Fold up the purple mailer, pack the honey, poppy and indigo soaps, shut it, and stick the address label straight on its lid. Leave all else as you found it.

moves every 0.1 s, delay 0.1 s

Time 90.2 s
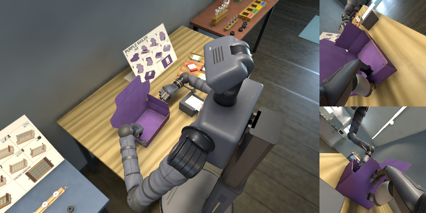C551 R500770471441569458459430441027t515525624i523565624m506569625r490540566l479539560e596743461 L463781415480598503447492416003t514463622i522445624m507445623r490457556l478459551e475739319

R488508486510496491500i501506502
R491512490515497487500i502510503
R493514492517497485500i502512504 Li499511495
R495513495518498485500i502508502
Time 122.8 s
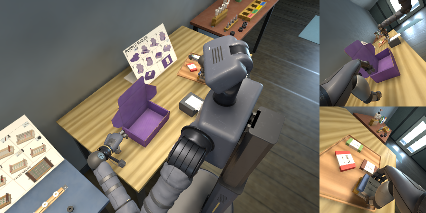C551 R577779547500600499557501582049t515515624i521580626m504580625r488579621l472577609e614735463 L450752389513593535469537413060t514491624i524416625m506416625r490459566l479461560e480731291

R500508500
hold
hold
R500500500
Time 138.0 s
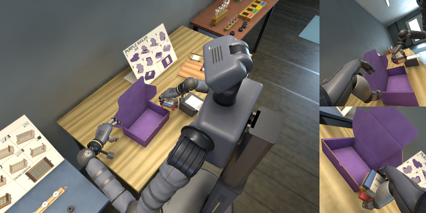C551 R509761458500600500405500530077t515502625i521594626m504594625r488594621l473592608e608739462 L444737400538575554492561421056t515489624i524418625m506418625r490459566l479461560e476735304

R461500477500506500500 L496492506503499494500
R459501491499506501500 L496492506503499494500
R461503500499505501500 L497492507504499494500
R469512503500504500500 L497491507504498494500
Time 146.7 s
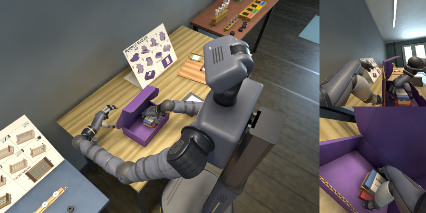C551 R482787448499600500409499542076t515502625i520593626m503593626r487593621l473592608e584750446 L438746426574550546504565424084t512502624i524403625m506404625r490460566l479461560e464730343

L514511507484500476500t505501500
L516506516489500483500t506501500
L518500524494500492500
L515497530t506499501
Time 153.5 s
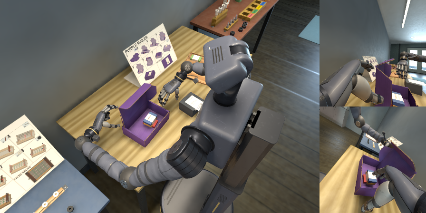C551 R514757467489596476423477441092t515493624i521601626m504601625r487601622l472601604e613719483 L439744426575545548514560421084t515502625i524403625m506404625r490460566l479461560e466733338

R499488548474496507500
R478486539472504504500
R464485531472510501500
R458485526473512499500
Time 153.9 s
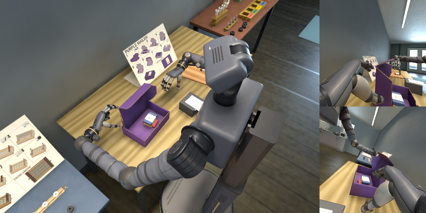C551 R514751486480580443430447451092t515493624i521601626m504601625r487601622l472601604e603723485 L439744426575545548514560421084t515502625i524403625m506404625r490460566l479461560e466733338

R455486519475511498500
R451489508477507497500
R451493494481502496500
R454497478489495495500
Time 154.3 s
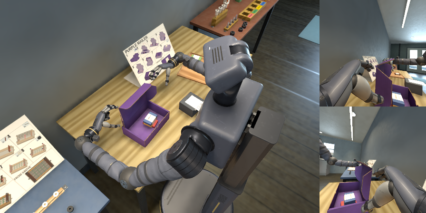C551 R495743493471554421424436485092t515493624i521601626m504601625r487601622l472601604e582728485 L439744426575545548514560421084t515502625i524403625m506404625r490460566l479461560e466733338

R465500472496493496500
R481501481499495498500
R493501493
hold
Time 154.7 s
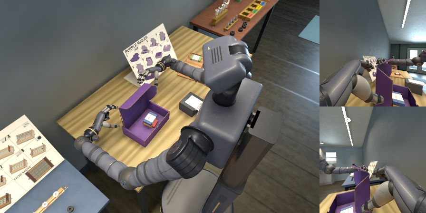C551 R480743484480546413422439486092t515493624i521601626m504601625r487601622l472601604e567729483 L439744426575545548514560421084t515502625i524403625m506404625r490460566l479461560e466733338

R500500500500500500500
hold
R500500499
hold
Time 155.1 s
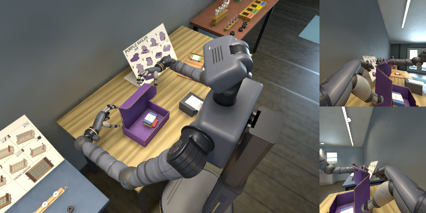C551 R479743484480546413422439486092t515493624i521601626m504601625r487601622l472601604e567729483 L439744426575545548514560421084t515502625i524403625m506404625r490460566l479461560e466733338

hold
R501500500
hold
hold
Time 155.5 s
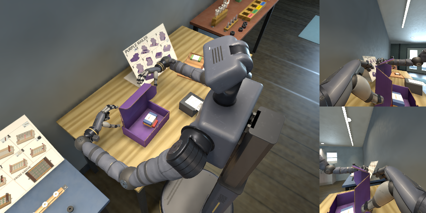C551 R480743484480546413422439486092t515493624i521601626m504601625r487601622l472601604e567729483 L439744426575545548514560421084t515502625i524403625m506404625r490460566l479461560e466733338

R496502492499499499500t500503500i500498500m500497500r500496500 L506502507500501500500
R491504484499497499500t500504500i500497500m500496500l500498501e494501498 L513504514499503499500
R489506480499496498500i500497499 L516505517499504498500
R490505481499496499500t500504501i501500500m500499500l500497502 L515505516499503499500
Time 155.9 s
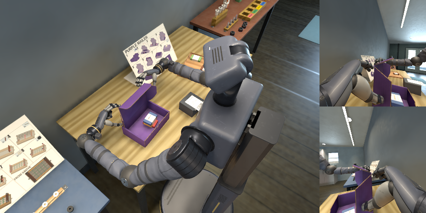C551 R477744480483545412422440484086t515496624i521598626m504597625r487598622l472600605e566729482 L443745430577545546512559421084t515503625i524403625m506404625r490460566l479461560e467734340

R496505480501497502500t500513502i500495501m500496500r500499500 L517505511501503502500
R504505481505498507500t500501500i500499500m500499500 L519506504504502506500
R513506482509499513500t499499499 L521507495509501513500
R519507484513500519500t498496499i500504499m500499500r500497500l500499500 L523507488513500518500
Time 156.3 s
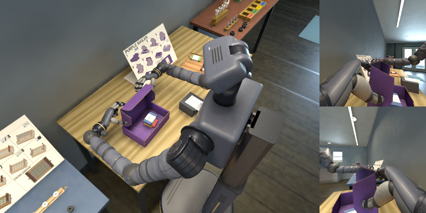C551 R477746472484548414426436478080t517500625i521595626m504595625r487597621l472596607e565731480 L450747433576548544506563422084t516503625i524403625m506404625r490460566l479461560e470735343

R521509484515500522500i500501499m500501500r501500500l500501499 L523508485516500521500
R520511485515500523500r500501500 L522510486517500523500t499500499
R519513487515500523500t498499500i500499500 L521513487516500524500i500501500
R519515487515500523500 L520516487516500523500
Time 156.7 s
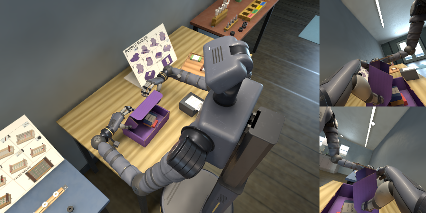C551 R485751466467558426449423462084t516497625i521596625m504596625r488597622l473594608e577737475 L459751428558558557482577439084t515503624i523403625m506404625r490460566l479461560e479742335

R517517488515500523500e522508486 L518518488516500523500
R515518489514500522500t498501499 L514516488514500522500i501501501
R509512494509500514500 L500501485503498513500t500500501
L487485485491496505500i501502501
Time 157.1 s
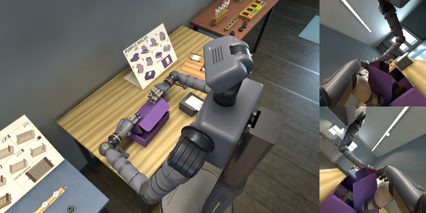C551 R492758461447559439475421445085t514496624i521596625m504596625r487597621l473594607e586741468 L464758423538561569457578454085t515503624i523402625m506404625r490460566l479461560e488747328

Rt499501500 L486480498481493504500t500499501
L493484513475489506500
Rt500501501 L498486521473488508500i500499499
L499487522473488508500
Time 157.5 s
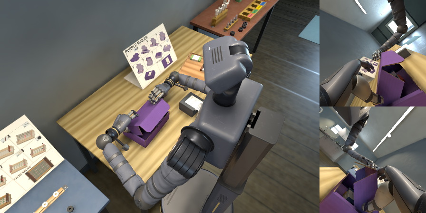C551 R491758461446559440476421444085t514497624i520597625m504596625r487597621l473594607e587741467 L459751423524582551459557428084t515503625i524404626m506404625r490460566l479461560e482743322

Rt500501501 L498491522473487507500
Ri501498501 L497496521473486506500
Rt500501500 L496504520473485505500
L496511519472485503500
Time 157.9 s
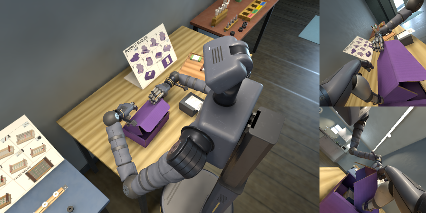C551 R491758461446559440476421444084t515497625i521597625m504596625r487597621l473594607e587741468 L458749431508598517471518406084t515503625i524403625m506404625r490460566l479461560e470737331

Ri501497500 L497514519472485502500
L497515519473485503500e487478546
L497516519473486503500e488473546
L496516519473486503500e495473550
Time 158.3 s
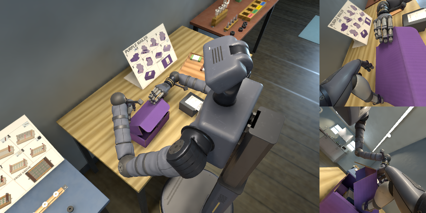C551 R491758461446559440476421444084t515497624i521597625m504596625r487597621l473594607e587741467 L456756438505597476493477403084t515503625i524403625m506404625r490460566l479461560e464729349

L496516518475486502500e503475552
Rt500501500 L497515516477487502500e506474547
Ri501497501 L498510510485492502500e503478531
L498504504493496501500e500487513
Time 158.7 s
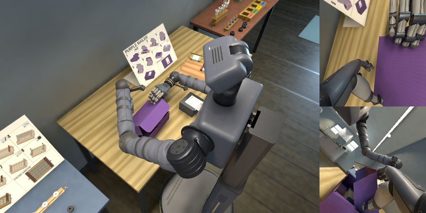C551 R491758461446559440476421444084t515498624i521597625m504596625r487597621l473594607e587741468 L455762444510583444512444418084t515503625i524403625m506404625r490460566l479461560e464717371

Le499495503
Ri500496500
hold
Rt501501501
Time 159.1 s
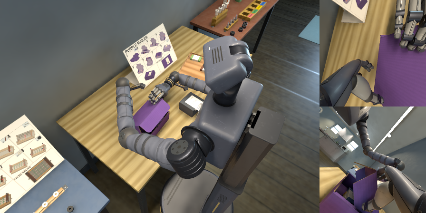C551 R492758461446559440476421444084t515497624i521596625m504596625r487597621l473594607e587741468 L455762444511581442514441420084t515503625i524403625m506404625r490460566l479461560e464713375

Rt501498501i500500501m500503500r500503500l499506498 L500502499t500503500i500497501m500497500
Rt501497500 L501508497501501500500e497502494
Rt500497500i500501501 L502515495501503501500i500499500e495502491
L504515496502507500500m500499500e497503493
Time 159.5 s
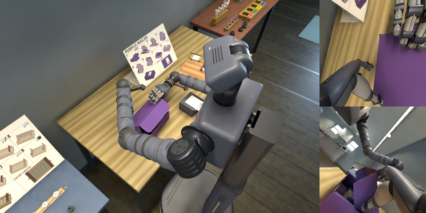C551 R492758461446559440476421444088t515495625i521597626m504599625r487600622l472599605e587741468 L455764443510581443513442420090t515506625i524400626m506401625r490460566l479461560e463714374

R502497500i501501500 L506511498502510500500
R514482502501499502500i500501500r500498500l500501500 L504506499501507500500
R529465503502498504500t500507501i500498500m500498500r500499500l500499501 L502502500
R537460493504499506500t500508502r500501500l500499500 Lt500498500
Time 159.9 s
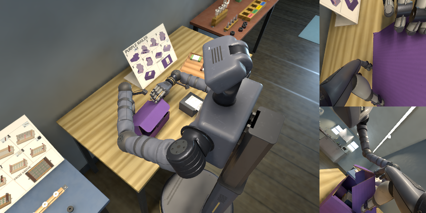C551 R495753462446559440478421443090t515494625i521599626m504599625r487599621l472600604e589740468 L456768443503582443505443418091t515507624i523401626m506401625r490460566l479461560e463715372

R539464479505500507500t500499499i500501499m500501500r500501500
R538467469505500508500i500503499 Lt501497500i501499500
R532470465505499508500l500501500e540493483 Li501498500
R510481459503499505500e520499485
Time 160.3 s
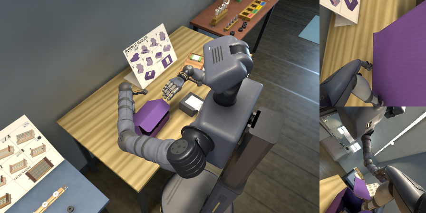C551 R512737453440557444486424437088t515496625i521599625m504599625r487600622l472599605e608737464 L456768443503582443505443418091t514507624i523401626m506401625r490460566l479461560e463715372

R486492454501500503500e497509486 Lt501496501
R471499452
R466504454 Lt502496501
R468511463 Li501500499
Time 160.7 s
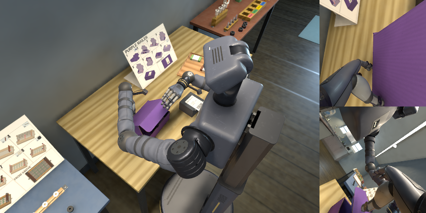C551 R505734433438556446489425435090t515494624i521599625m504599625r487600622l472600605e610740458 L456768443503582443505443418092t515507624i523400626m506401625r490460566l479461560e463715372

R472518474 Lt501495501
R481521488 Lt501495502
R490519499 L501502499501499500500
R493518504 Lt501495502
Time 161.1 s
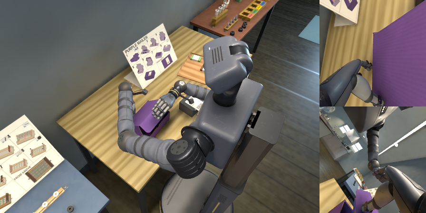C551 R495741424438556446489425435089t515495624i521599625m504599625r487600622l472600605e601745453 L456768443503582443505443418091t515507624i524400625m506401625r490460566l479461560e463715372

R492516505 L501501500501499500500t501495501
R489514507 L500501500i501501501
R488513508t499498500 L500501499502499500500
R493514504t498497500 L501502498505497500500t501496500
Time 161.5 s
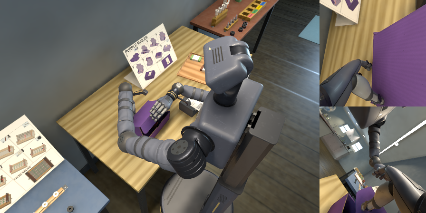C551 R492747426438556445489425435087t517497625i521599625m504599625r487600622l472600605e597746453 L457768442504583444506444417090t515505625i524400625m506401625r490460566l479461560e463716371

R500514500 L503503497508496500500
R503514498t496495499 L503504497510495501500
R504514497 L503505497511495501500
R504513497t495496498 L503506496511496501500t503495501
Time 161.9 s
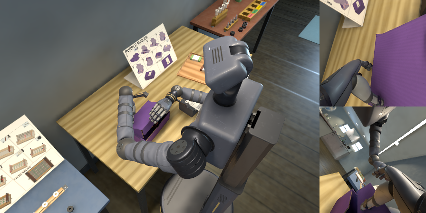C551 R492754426438556445489425435089t518495625i521599625m504599625r487600622l472600605e596747451 L457769442506589454512454412091t513507624i524401626m506401625r490460566l479461560e462719365

R505511497 L503507496511497502500
R511500495t494499499 L502507496510496502500t505494502
R519488494 L501507496510495501500
R525482503t494501500 L501507497510496501500i499500500
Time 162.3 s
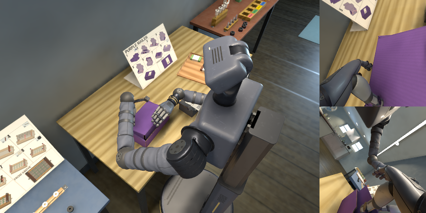C551 R496756424438556445489425435092t516492624i521599625m504599625r487600622l472600605e600747449 L458771442506594467517467407091t513507624i525401626m506401625r490460566l479461560e462724357

R528481514t499502500 L501506498510497502500t505494501
R529483526t503502501 L501506499510498502500
R528485533 L501506499510498502500
R525486534 L501505499509498502500t505496501
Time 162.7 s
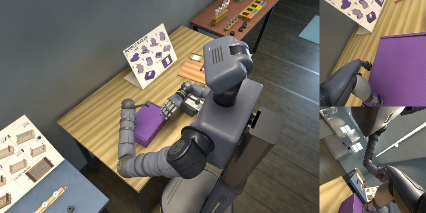C551 R508748432438556446489425435091t514494624i521599625m504599625r487600622l472600605e610742451 L458773441505598481521480404090t514506624i524401626m506401625r490460566l479461560e463728349

R522487531e515485516 L501507498508499502500
R514492521e510489511 L501508498506499501500
R506497510 Lt506493502
Lt507492502
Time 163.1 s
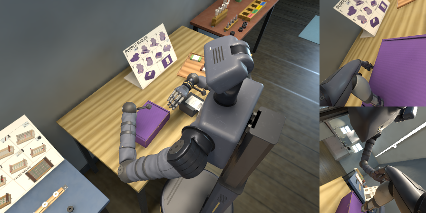C551 R516744443438556446489425435090t515494625i521599625m504599625r487600622l472600605e617736457 L458772442503599489522488403092t513508624i523401626m506401625r490460566l479461560e464730344

R499500501
Lt507491503
Lt508491503
R499500500 Lt508491502
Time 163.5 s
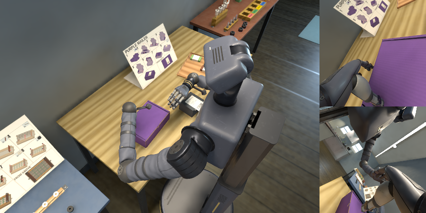C551 R516743443438556445489425435090t515494625i521599625m504599625r487600622l472600605e617736457 L458772442503599488522488403091t513507624i523401626m506401625r490460566l479461560e464730344

Lt508490502
R498500500
Lt508490502
R498500501
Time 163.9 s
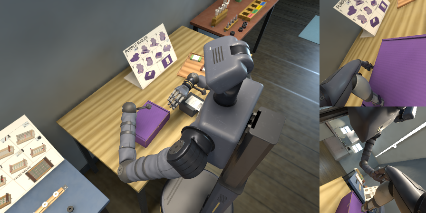C551 R516743443438556446489425435090t515494625i521599625m504599625r487600622l472600605e617736457 L458772441503599488522488403091t514507624i523401626m506401625r490460566l479461560e464730344

hold
Lt509489502
hold
Ri500501500
Rt500499500i501502500m500501500r500492500l500498501
Rt500496499i502504500m501503500r500465493l502480505
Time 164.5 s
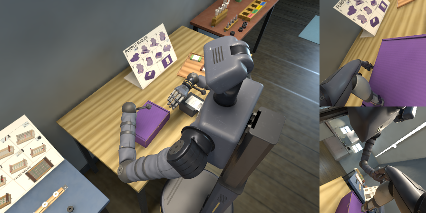C551 R516743443438556446489425435091t515494625i521600625m504600625r487599622l472600605e617736457 L458772441503599488522488403091t514507624i523401626m506401625r490460566l479461560e464730344

Rt500495499i502505500m502505500r502447471l506451495 Lt509488502
Rt501495499i502504499m502506500r503454449l507443468
Rr503478459l504465452
Rl502491466
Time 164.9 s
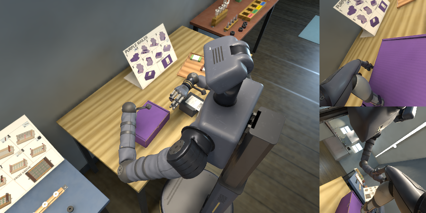C551 R516743443438556446489425435096t515488623i524605625m506605625r490541580l478540587e617736457 L458772441503599488522488403091t515507624i523401626m506401625r490460566l479461560e464730344

Rl500503485 L501511499
Rr500500495l500501495 Lt509487502
R494498504498506499500t499513502i500491501m500492500r500501495 L501506499
R484493511495517497500t499517502i500487501m500488500 L501498498
